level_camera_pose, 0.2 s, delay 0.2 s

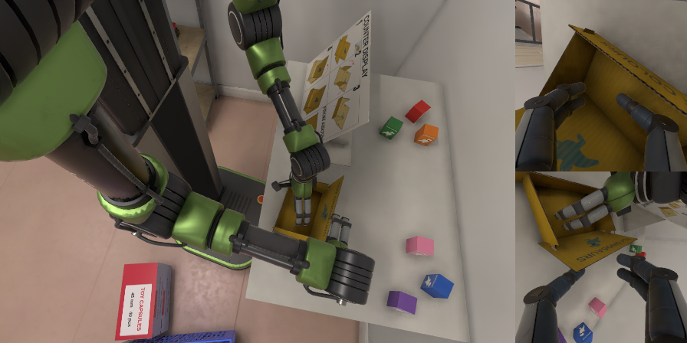R 202 680 130, 27 67 69, 24 -74 63, 45, tips 0 -32 145, 12 30 147, -12 30 147. L 143 810 203, 4 80 -60, -5 60 80, 43, tips 0 30 144, 12 -30 147, -12 -30 147. Base. Camera 844, 2 92 39, 100 -2 0
R551670282527567569524426563045t500500500i500500500m500500500 L536703301504580440495560580043t500500500i500500500m500500500 B500500500

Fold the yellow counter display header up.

R545669285526567569524426562045t500501500 L535706302504580440495560580074t500530501
